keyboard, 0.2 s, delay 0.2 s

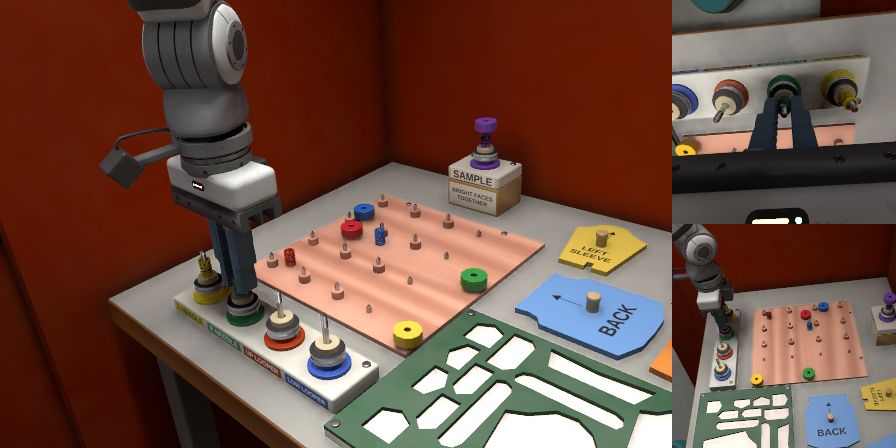R -125 308 516, 0 100 0, -71 0 71, 12. Base. Camera 368, -4 45 89, 100 9 0

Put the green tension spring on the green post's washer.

> z15
